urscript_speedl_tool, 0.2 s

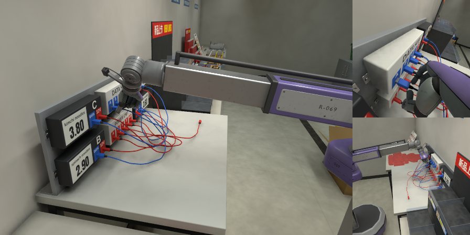R -205 336 844, -41 91 0, 16 7 99, 3, tips 18 32 104, 18 64 105, 6 35 84, -9 31 76, -18 31 68. Base. Camera 1354, 1 39 92, 100 -2 0

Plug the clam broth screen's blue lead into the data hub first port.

speedl(in_tool([0.000, 0.000, 0.000, 0.00, 0.00, 0.00]), a=5)
rq_move(254)
set_thumb([0.000, 0.005, -0.001])
set_index([0.005, -0.007, -0.003])
set_middle([0.000, 0.000, 0.000])
set_ring([0.000, 0.000, 0.000])
set_little([0.000, 0.000, 0.000])
set_base([0.000, 0.000, 0.00])
